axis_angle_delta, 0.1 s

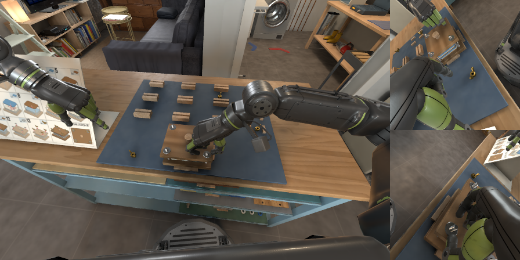R 329 -51 73, -3 2 -100, 3 100 2, 17, tips 17 24 106, 17 70 108, 6 43 74, -10 41 66, -22 39 59. L 409 291 146, -1 0 -100, 18 98 0, 67, tips 16 9 124, 15 -102 124, 7 -43 74, -10 -40 66, -21 -40 59. Base. Head -4 51. Camera 98 -4 481, 63 -4 -78, -7 -100 0

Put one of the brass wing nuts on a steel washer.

right gripper: 1.8; thumb: 0.0 0.0 0.0; index: 0.0 0.0 0.0; middle: 0.0 0.0 0.0; ring: 0.0 0.0 0.0; little: 0.0 0.0 0.0
left position: 0.0 0.0 0.0; gripper: 6.9; thumb: -0.1 0.3 -0.1; index: 0.0 -0.3 -0.1; middle: 0.0 0.0 0.0; ring: 0.0 0.0 0.0; little: 0.1 0.0 -0.1
base: 0.0 0.0 0.0
